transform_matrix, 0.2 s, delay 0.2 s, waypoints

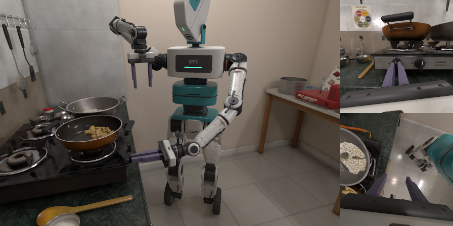R 309 -242 302, 0 0 -100, -60 80 0, 70. L 630 -171 66, 50 -87 0, -86 -49 14, 11. Base. Camera 1280 160 545, -90 -24 -36, -25 97 -2
right matrix: -0.801 -0.599 0.001 0.309 -0.599 0.801 0.004 -0.242 -0.004 0.003 -1.000 0.302; gripper: 0.070
left matrix: 0.125 -0.859 0.497 0.630 0.068 -0.492 -0.868 -0.171 0.990 0.142 -0.003 0.066; gripper: 0.011
base: 0.000 0.000 0.000

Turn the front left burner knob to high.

right matrix: -0.801 -0.599 0.008 0.309 -0.599 0.801 0.005 -0.243 -0.009 0.000 -1.000 0.302
left matrix: 0.270 -0.823 0.500 0.630 0.154 -0.476 -0.866 -0.171 0.950 0.311 -0.002 0.065; gripper: 0.000
